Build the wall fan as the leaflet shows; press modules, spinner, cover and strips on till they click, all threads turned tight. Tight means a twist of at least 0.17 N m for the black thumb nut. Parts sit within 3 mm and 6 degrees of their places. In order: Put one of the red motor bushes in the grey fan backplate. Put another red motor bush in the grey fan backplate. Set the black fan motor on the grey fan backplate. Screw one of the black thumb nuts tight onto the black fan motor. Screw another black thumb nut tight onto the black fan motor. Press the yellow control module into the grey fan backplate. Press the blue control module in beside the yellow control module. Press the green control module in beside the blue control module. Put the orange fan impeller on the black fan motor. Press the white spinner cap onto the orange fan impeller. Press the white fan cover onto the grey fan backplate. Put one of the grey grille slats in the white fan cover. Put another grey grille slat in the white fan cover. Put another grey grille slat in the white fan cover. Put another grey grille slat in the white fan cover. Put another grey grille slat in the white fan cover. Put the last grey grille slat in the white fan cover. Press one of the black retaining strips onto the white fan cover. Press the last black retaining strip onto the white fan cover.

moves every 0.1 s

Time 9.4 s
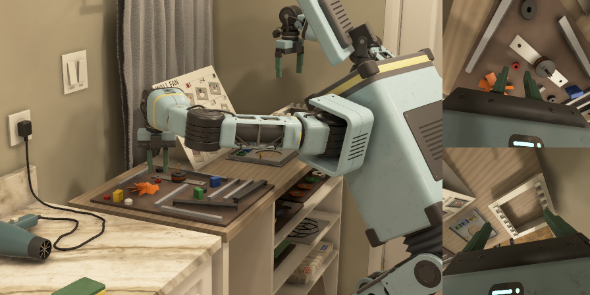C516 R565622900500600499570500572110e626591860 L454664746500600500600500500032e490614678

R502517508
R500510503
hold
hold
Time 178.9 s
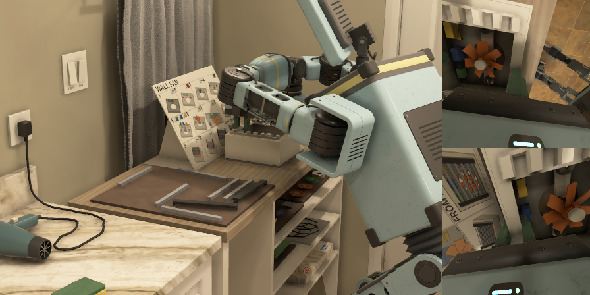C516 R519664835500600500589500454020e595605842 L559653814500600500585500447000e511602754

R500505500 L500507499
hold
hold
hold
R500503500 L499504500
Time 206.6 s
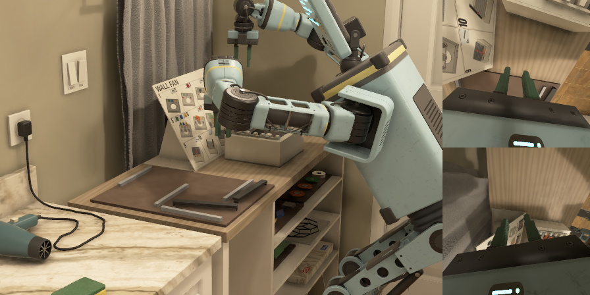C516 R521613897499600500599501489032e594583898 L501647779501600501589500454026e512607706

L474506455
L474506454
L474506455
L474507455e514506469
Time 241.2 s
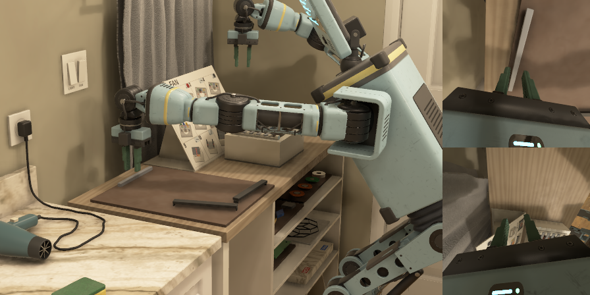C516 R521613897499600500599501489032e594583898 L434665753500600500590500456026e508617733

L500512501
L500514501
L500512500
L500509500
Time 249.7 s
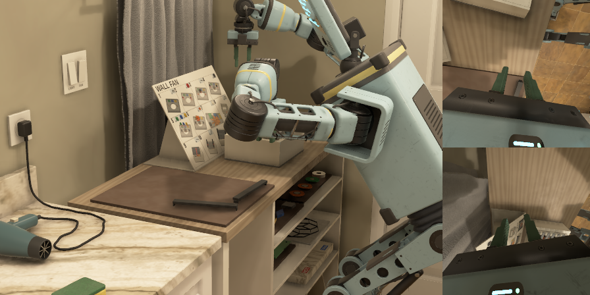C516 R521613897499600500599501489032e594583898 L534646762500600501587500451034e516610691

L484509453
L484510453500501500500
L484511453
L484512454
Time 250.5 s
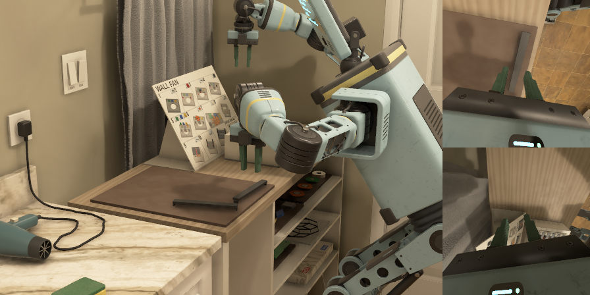C516 R521613897499600500599501489032e594583898 L521657724501600501586499449034e547620655

L493515480
L496514488
L498508495
hold
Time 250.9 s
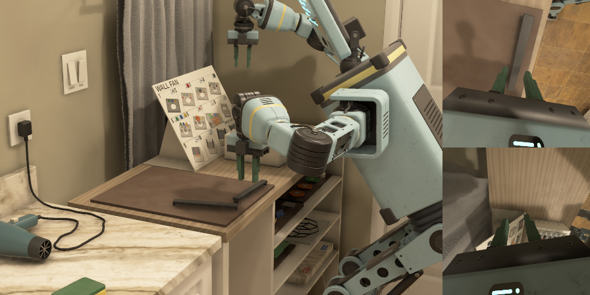C516 R521613897499600500599501489032e594583898 L520662720501600501586499449034e553621652

hold
L500504499500501501500
L500509499
L500513499
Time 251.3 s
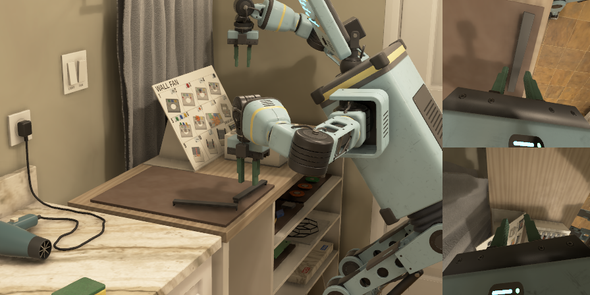C516 R521613897499600500599501489032e594583898 L520665720500600500586500448034e554621651

L500514499
L500512499
L500509500
L500506500
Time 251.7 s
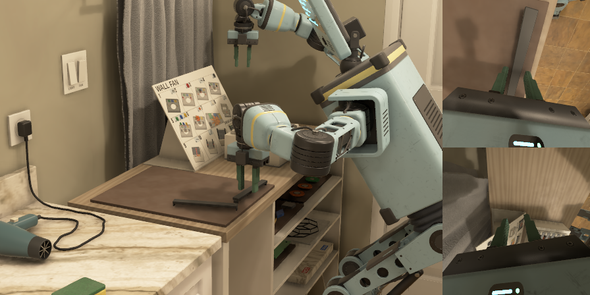C516 R521613897499600500599501489032e594583898 L520669719500600500586500449034e555621651

L500503500
L500501500
hold
L500500500499500500466
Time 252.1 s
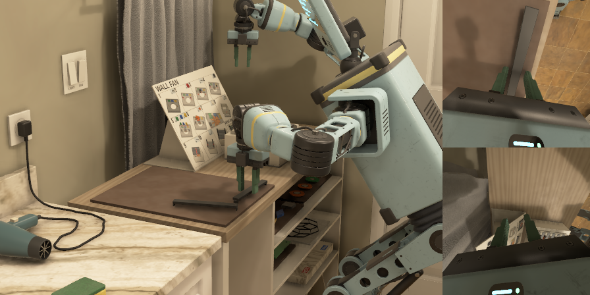C516 R521613897499600500599501489032e594583898 L520670719500600500586500449031e555621651

hold
hold
hold
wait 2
L500492502
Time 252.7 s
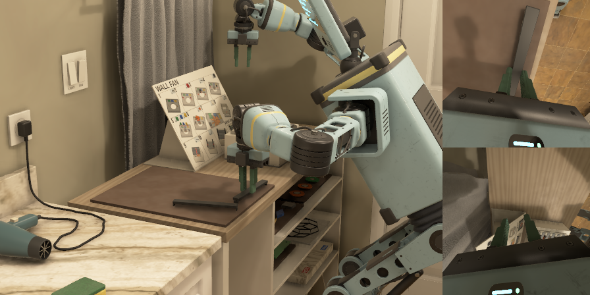C516 R521613897499600500599501489032e594583898 L520670719500600500586500449019e554621651

L501483505501499500500
L503476513500495500500
L506473522500491500500
Re500500501 L509473533500488500500e467493521
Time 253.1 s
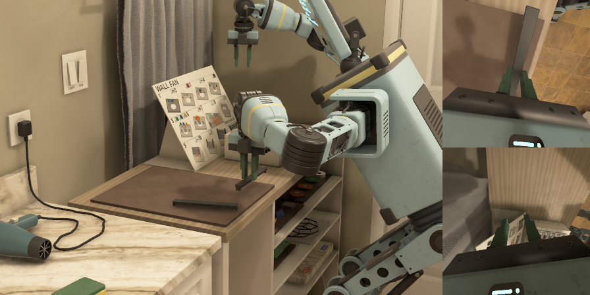C516 R521613897499600500599501489032e594583898 L521660725500600500589500455019e549621654

L511476541500485499500
L512479545500483499500
L512483547500482499500
Re501500500 L513485549500481500500e461486546
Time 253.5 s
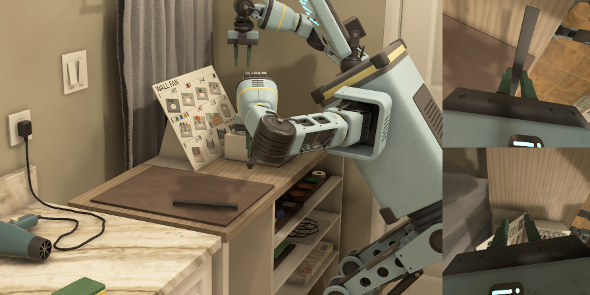C516 R521613897499600500599501489032e594583899 L526651744500600500598500478019e530616669

L513487549500481500500
L513489549500481500500
L513491549501481499500
L513491549501481499500e481483553
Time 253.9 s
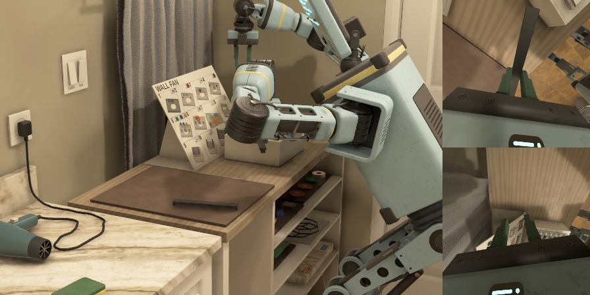C516 R521613897499600500599501489032e594583898 L531646765500600500600500506019e516610692

L513492549500481500500e485482554
L513493550500481500500e489484554
L513494550500481500500e494483552
L513495550501480500500
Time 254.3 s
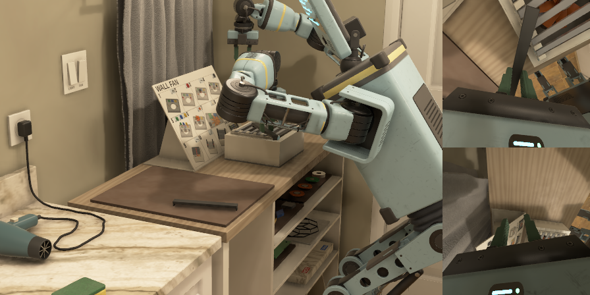C516 R521613897499600500599501489032e594583898 L537643787500600499594500534019e511602716

L513496550501480500500
L513497550501481500500
L513497550500481500500
L513498550500481500500
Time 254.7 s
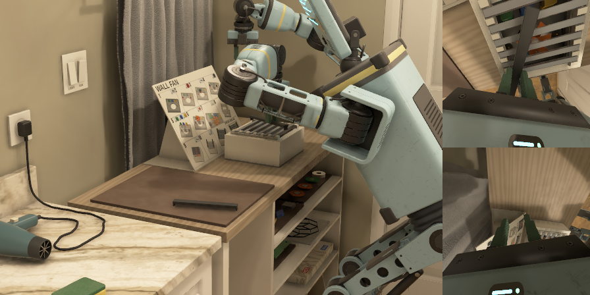C516 R521613897499600500599501489032e594583898 L543641809500600499580500560019e513597739

L513500550501481500500e515490546
L512502548501481501500
L512502546501482501500
L511504541501485500500
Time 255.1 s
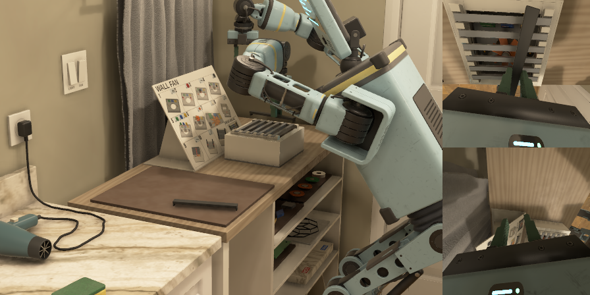C516 R521613897499600500599501489032e594583898 L548642830500600500560500580019e520594759

L508506533500488500500
L505510523500491500500
L503511513501494500500
L501507506
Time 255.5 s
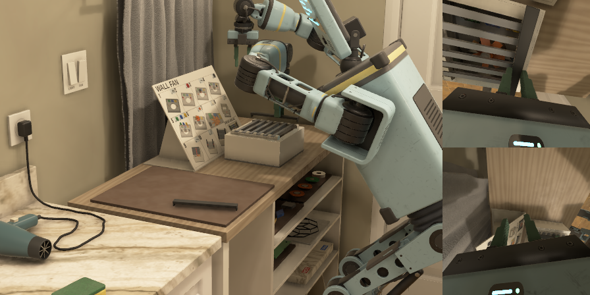C516 R521613897499600500599501489032e594583898 L551646841500600500547500588019e525596768

hold
hold
hold
L499500499
L498502499
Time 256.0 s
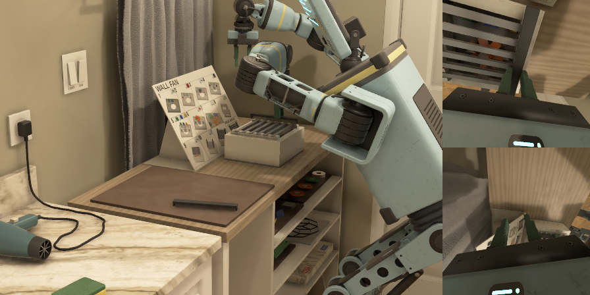C516 R521613897499600500599501489032e594583898 L551646841500600500547500588019e524596769

L498504500
L499505500e500500500
L500505500e500500500
L500505500
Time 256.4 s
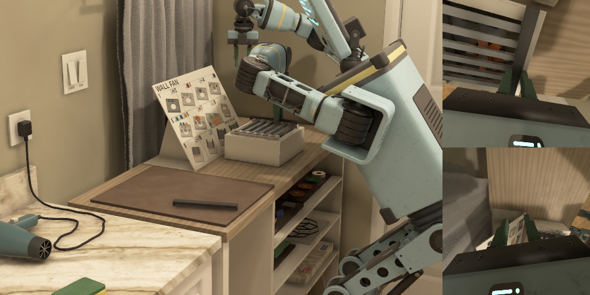C516 R521613897499600500599501489032e594583898 L550648841500600500547500588019e524597768

L500505500
L500499500
hold
hold
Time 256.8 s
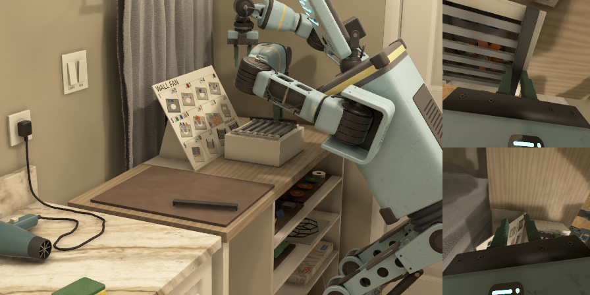C516 R521613897499600500599501489032e594583898 L550648841500600500547500588019e524597768

hold
L500500500
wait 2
L500498500499499500500
L500499500499498499500
L500501500
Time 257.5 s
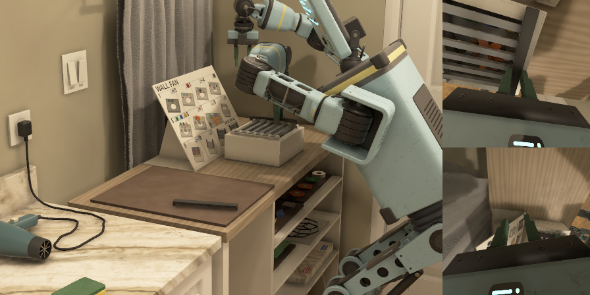C516 R521613897499600500599501489032e594583898 L551648841501600500546500589019e524597769

L500504500
L500505500
hold
L500500500
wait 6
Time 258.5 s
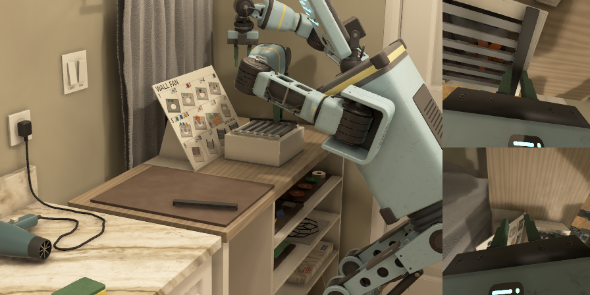C516 R521613897499600500599501489032e594583898 L550648841501600500546500589019e524597769

L501499500501500501500
hold
hold
L500501500
L500503500
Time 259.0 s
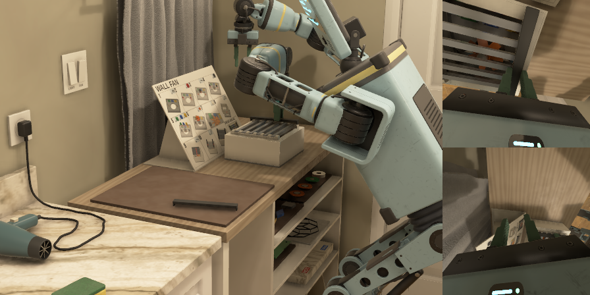C516 R521613897499600500599501489032e594583898 L551648841500600500546500589019e524597768

L500504500
L500500500
hold
hold
